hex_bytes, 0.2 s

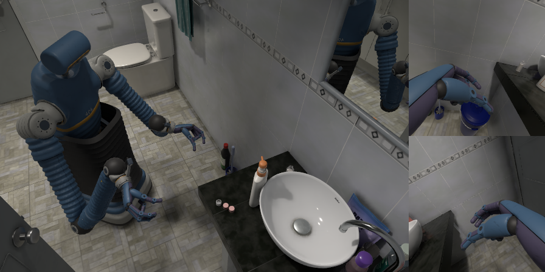R -217 979 570, 91 35 -23, -25 1 -97, 48, tips 15 7 144, 24 70 142, 6 70 142, -9 32 71. L -61 1075 978, 60 51 -62, -74 7 -67, 30, tips 16 -7 144, 15 -70 142, 6 -35 80, -9 -31 71. Camera 1867, -2 72 69, 100 3 0

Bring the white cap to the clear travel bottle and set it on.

8C682B8337DD80B8029F18028117F980680D80680D8178068008008009849439277D478C848C357FE7D97FF7F37E48067FF80780C8007FF811
